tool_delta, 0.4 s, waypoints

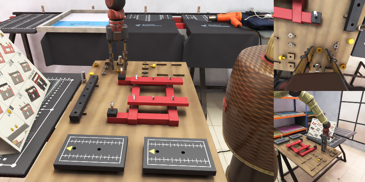R -86 405 958, 0 100 -1, -99 0 -14, 41. Camera 461, 0 50 87, 100 1 0

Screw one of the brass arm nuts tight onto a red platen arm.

R500500517500500500475
